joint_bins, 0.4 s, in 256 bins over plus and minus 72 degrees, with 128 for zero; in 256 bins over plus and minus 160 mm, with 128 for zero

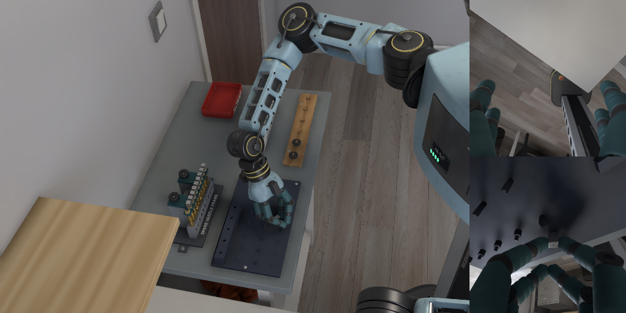R joints 80 70 -112 106 -73 56 3, 369 -247 25, -16 41 -90, -93 -37 0, 7, tips 19 -6 131, 19 18 132, -19 7 131, -19 -6 131. L joints 150 46 -147 109 -55 75 -52, 443 260 285, 0 0 -100, 0 -100 0, 112, tips 19 66 131, 19 -66 131, -19 -66 131, -19 66 131. Torso joints 778. Base. Camera 628 460 1072, -16 -66 -73, -93 35 -11

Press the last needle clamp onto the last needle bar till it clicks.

129 129 129 130 128 130 129 0 128 143 117 128 103 109 128 105 108 128 151 108 128 128 128 128 128 128 128 255 128 128 128 128 128 128 128 128 128 128 128 128 128 128 128 128
